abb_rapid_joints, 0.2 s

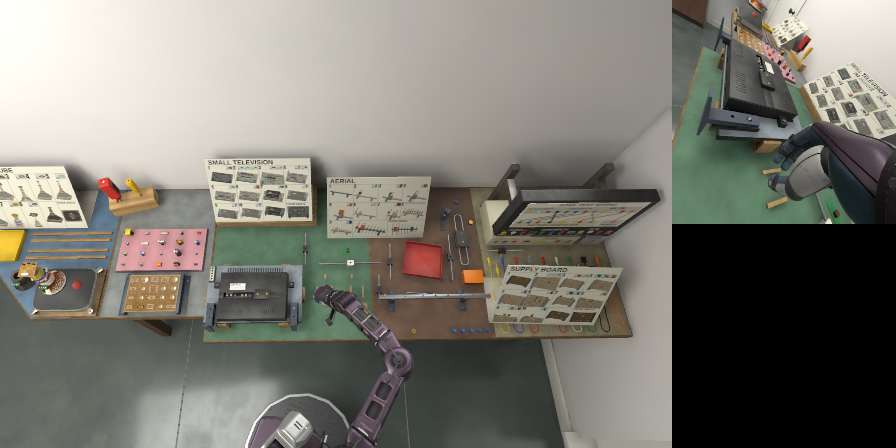R joints 85 19 -101 80 95 -41 -9, 536 73 904, -2 0 -100, 37 93 0, 13, tips 13 26 105, 20 52 105, 5 52 105, -8 34 55, -18 33 50. Torso joints 660. Base. Camera 141 -98 2472, 41 13 -90, 33 -95 1
MoveAbsJ [85.3,18.6,-100.6,80.1,94.5,-41.0,-9.2], vmax, fine, tool0;
g_MoveTo 13.2;
Set_thumb [12.8,26.3,104.5];
Set_index [20.0,52.3,105.5];
Set_middle [5.4,51.9,105.4];
Set_ring [-7.9,34.2,54.9];
Set_little [-18.0,33.0,50.1];
Set_torso [660.4];
Set_base [0.0,0.0,0.0];

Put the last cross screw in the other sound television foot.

MoveAbsJ [83.9,24.7,-100.7,79.1,93.5,-39.8,-9.2], vmax, fine, tool0;
g_MoveTo 12.8;
Set_thumb [12.9,26.2,104.5];
Set_index [19.9,52.2,105.5];
Set_middle [5.4,51.9,105.7];
Set_little [-17.9,33.1,50.2];
Set_torso [663.5];
Set_base [-0.1,0.1,0.0];
